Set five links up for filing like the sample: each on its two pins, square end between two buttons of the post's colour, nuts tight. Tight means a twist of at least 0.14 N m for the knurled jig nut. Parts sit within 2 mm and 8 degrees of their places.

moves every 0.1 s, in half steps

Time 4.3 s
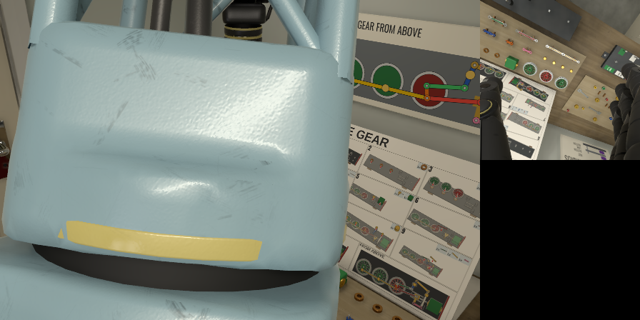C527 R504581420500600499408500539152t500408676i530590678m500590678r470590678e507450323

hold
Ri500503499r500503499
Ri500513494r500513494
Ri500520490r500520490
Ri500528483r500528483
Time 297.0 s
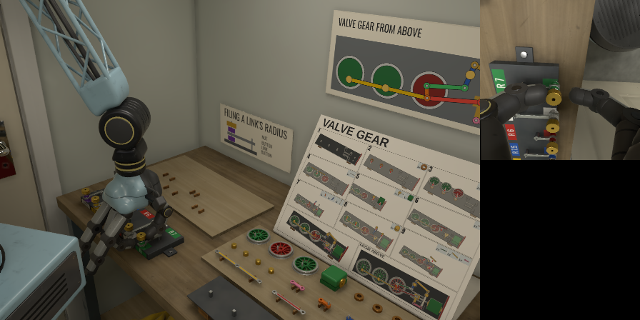C527 R451647438500600500427500432025t500474659i530624657m500522660r470624657e397475431

R531500530
R484498544
R444500516m500498499
R472500477m500495498
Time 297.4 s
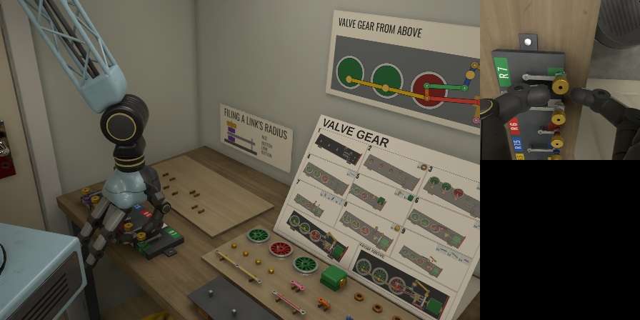C527 R446647443500600500427500432024t500476658i530624657m500523660r470624657e395476431

R527500446
R549500480
R531500530e500518516
R484498544
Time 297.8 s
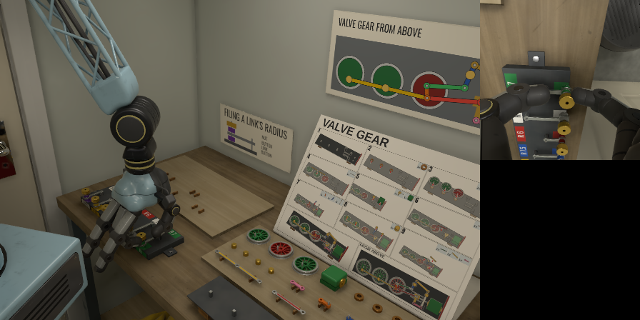C527 R453647442500600500427500432028t500475658i530624657m500527661r470624657e399476432

R444500516
R475500476
R527500446
R547500479
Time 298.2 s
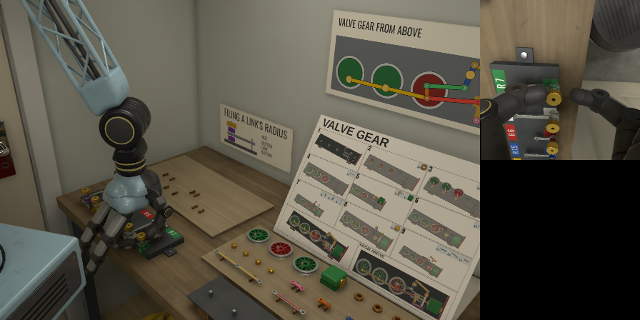C527 R451647438500600500427500432025t500474659i530624657m500522660r470624657e397475431

R530500531
R484500544
R444502516
R472500477
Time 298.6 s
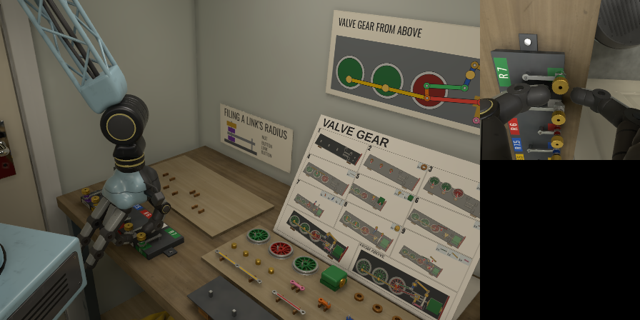C527 R448647444500600500427500432024t500476658i530624657m500523660r470624657e395476431

R527498446
R549500480
R531500530t500504498
R484498544
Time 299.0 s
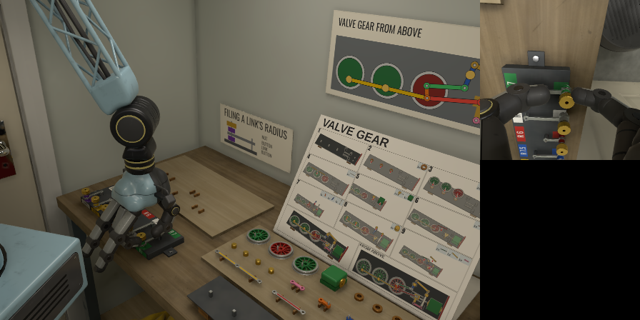C527 R453647443500600500427500432028t500476658i530624657m500527662r470624657e399476432

R444500516t500501500
R473500475e485492489
R527500446
R549500480
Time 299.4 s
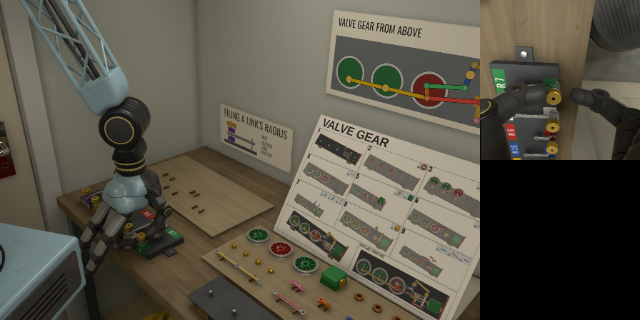C527 R451647438500600500427500432025t500473659i530624657m500522660r470624657e397475431

R531500530t500504498
R484498544
R444502516t500500499
R472500477
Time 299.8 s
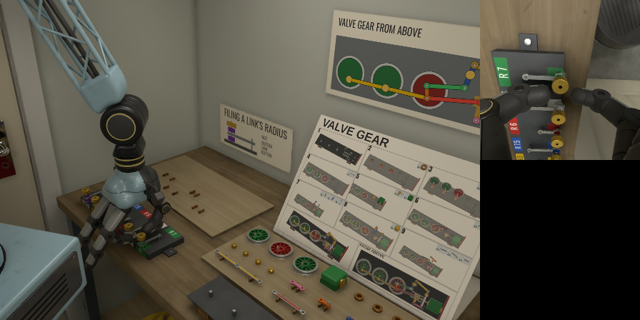C527 R446647443500600500427500432023t500476658i530624657m500523660r470624657e395476431

R527500446
R549500480
R533500531t500504499
R484498544
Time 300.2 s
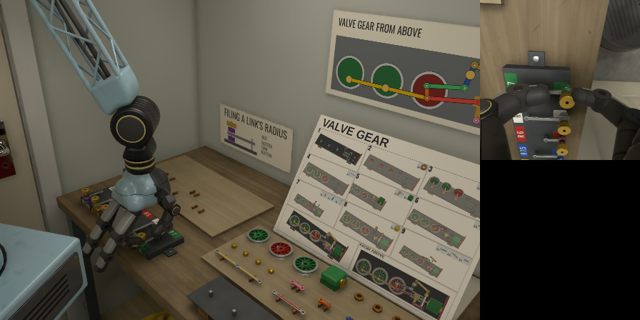C527 R453647443500600500427500432029t500475658i530624657m500528662r470624657e399476432

R444500516t500501500
R472500477m500494498
R527500446m500498499
R549500480
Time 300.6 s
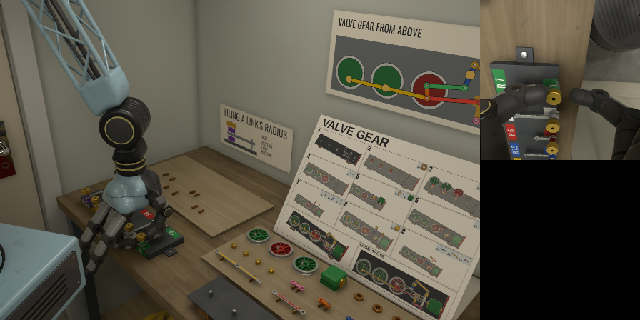C527 R451647438500600500427500432025t500473659i530624657m500522660r470624657e398474430

R531500530
R484498544m500501500
R443500518m500498500e450500490
R472500477
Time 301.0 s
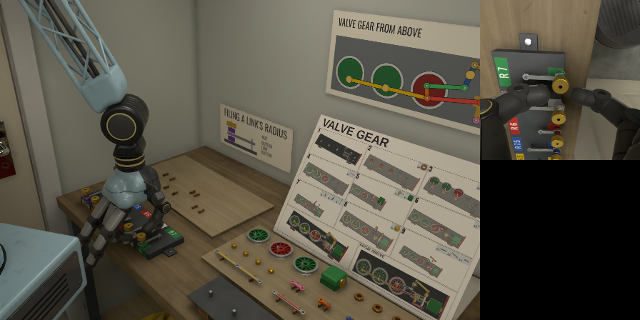C527 R446647443500600500427500432024t500475658i530624657m500523660r470624657e395476431

R526500443
R544500452
R522500471
hold
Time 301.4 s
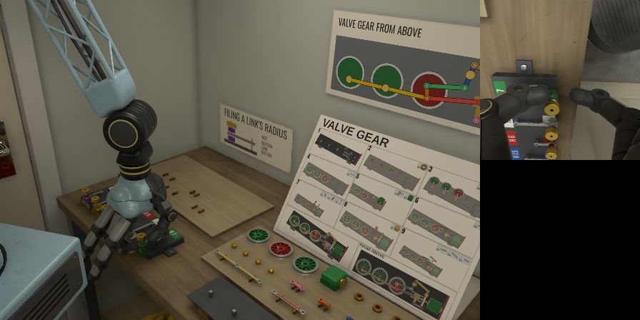C527 R452647436500600500427500432024t500475658i530624657m500522660r470624657e401474431

hold
hold
R503500499
hold
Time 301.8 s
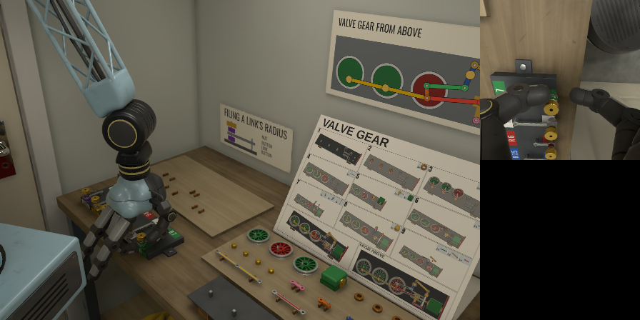C527 R452647436500600500427500432023t500475658i530624657m500522660r470624657e401474431

R503500499
hold
hold
hold
R508500535
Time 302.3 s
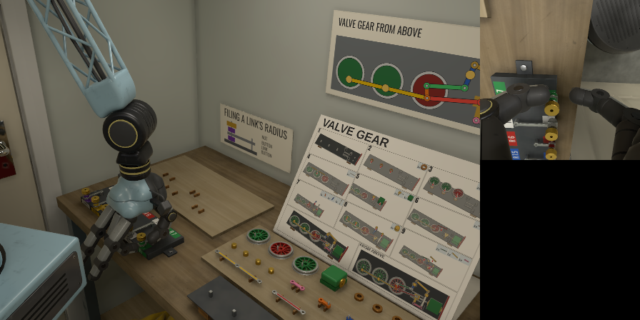C527 R452647435500600500427500432023t500475658i530624657m500522660r470624657e401474431

R507500564
R475502548
R446500510
R481500468m500494498
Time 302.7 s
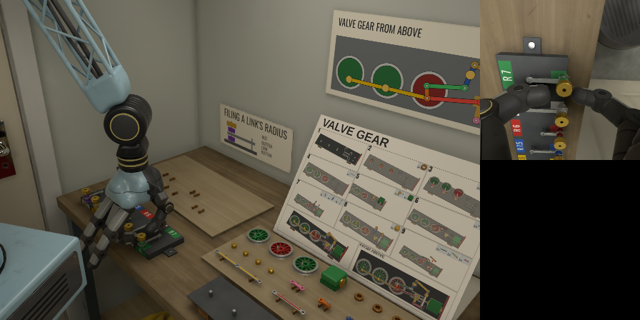C527 R447647444500600500427500432025t500475658i530624657m500523661r470624657e395476431

R533500447m500498499
R548500489
R522498538t500503499
R471500541
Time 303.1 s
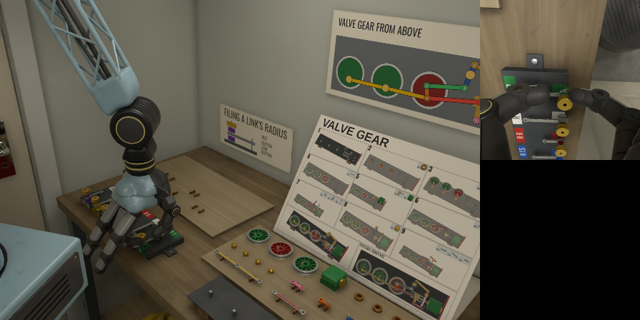C527 R453647440500600500427500432023t500475658i530624657m500522660r470624657e400476432

R445500512e454498487
R483500469
R535500448m500499500
R548500489
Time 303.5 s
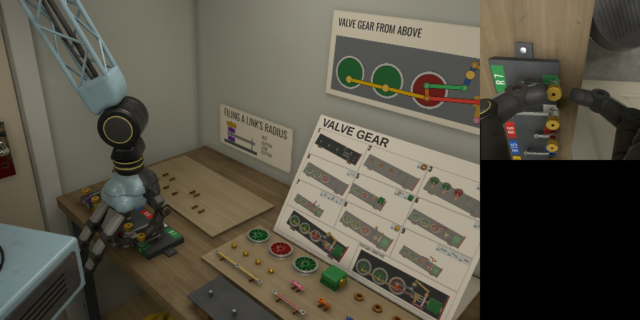C527 R450647439501600500427500432025t500473659i530624657m500522660r470624657e399475431

R525500537
R473500542
R445500512
R482500467m500494498
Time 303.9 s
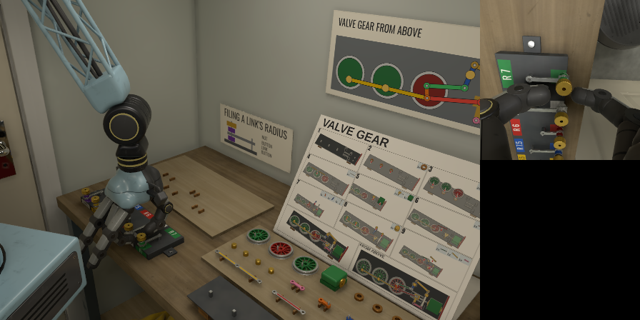C527 R449647444500600500427500432025t500476658i530624657m500525661r470624657e395476431

R533500447m500498499
R548500489
R524500539
R473500542m500501500
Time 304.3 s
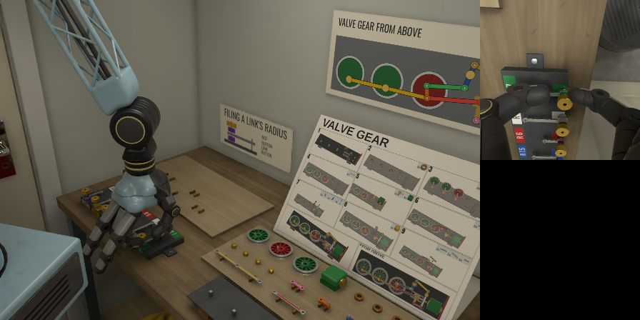C527 R453647442500600500427500432026t500475658i530624657m500525661r470624657e400476432

R445500512
R484500468m500495499
R535498448m500498500e539492500
R548500489
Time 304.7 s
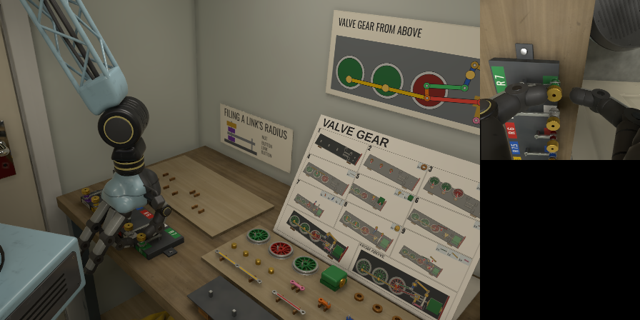C527 R450647439501600500427500432025t500474659i530624657m500522660r470624657e399474431

R522500538
R473500542
R446500510
R481500468m500495498
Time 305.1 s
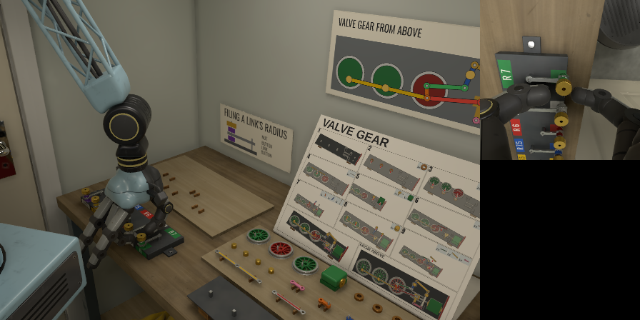C527 R447647444500600500427500432024t500476658i530624657m500523661r470624657e395475431

R535500448
R548500489
R524500539
R473500542
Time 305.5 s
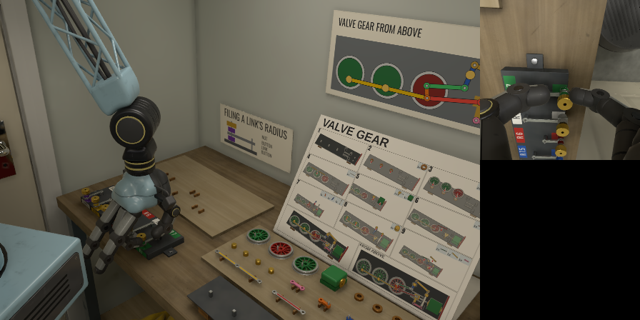C527 R453647442500600500427500432026t500475658i530624657m500525661r470624657e400476432

R445500512
R484500468
R533498447
R546500488
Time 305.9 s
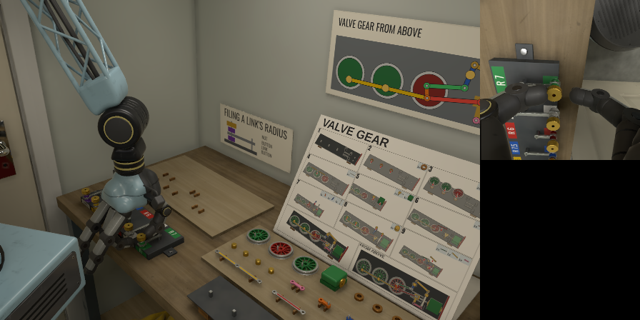C527 R449647440501600500427501432025t500473659i530624657m500522660r470624657e400474430

R524500539
R473500542
R445500512e454498487
R484500468
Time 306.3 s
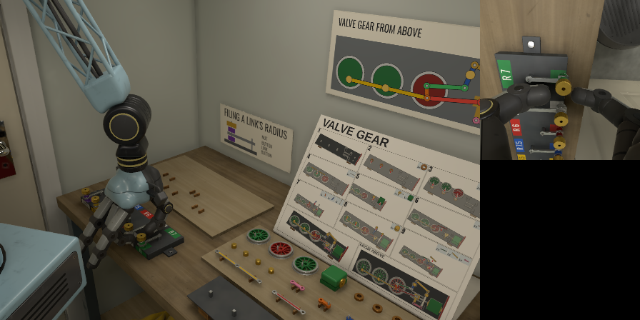C527 R447647444500600500427500432024t500476658i530624657m500523660r470624657e396475431

R535500448
R548500489
R522498538
R471500541
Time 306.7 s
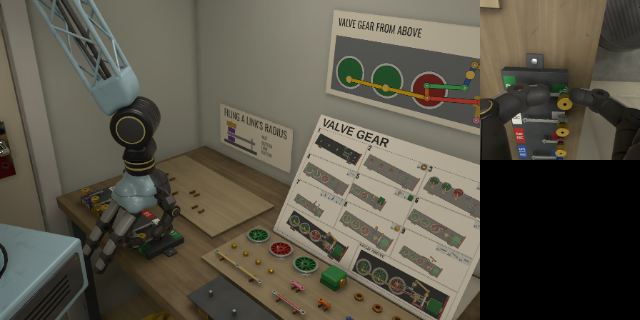C527 R453647440500600500427500432023t500475658i530624657m500522660r470624657e400476432

R445500512
R483500469
R535500448m500499500
R549500487
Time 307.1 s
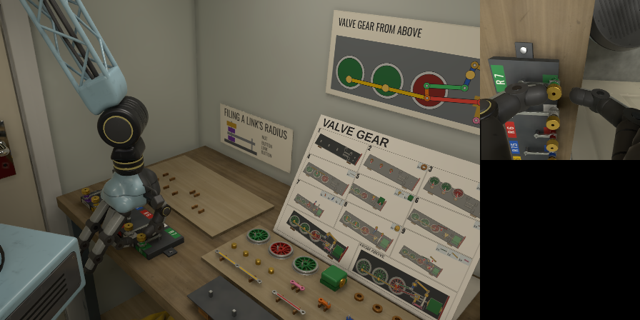C527 R450647439501600500427501432025t500473659i530624657m500522660r470624657e400474430

R525500537
R473500542
R445500512
R482500467m500494498
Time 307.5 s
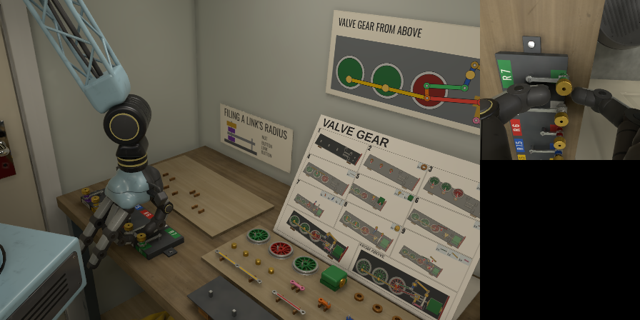C527 R449647444500600500427500432025t500476658i530624657m500525661r470624657e396475430

R531500446m500498499e539490500
R533502475
R506504513499496502500
R489502526500466500500
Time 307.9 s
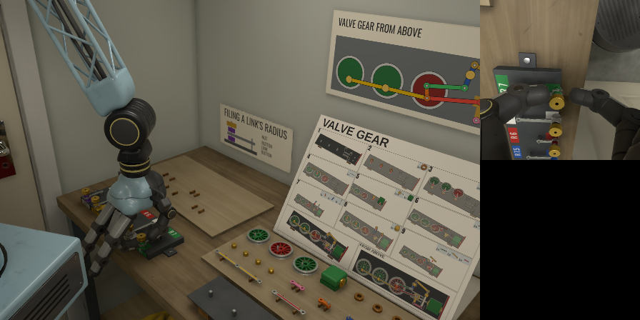C527 R451647440500600500428500431023t500475658i530624657m500522660r470624657e400475431

R497502512500434500500
R505500499500418500500
R501500498500414500500
R499500502500414500500
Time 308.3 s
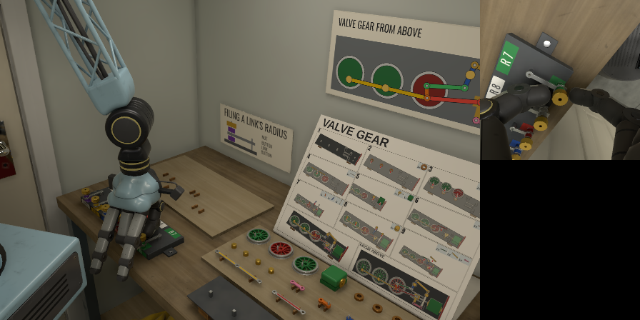C527 R450648441500600500475500403022t500476658i530624657m500522660r470624657e405473430

R503498499502432501500
R501498498502466501500
hold
hold
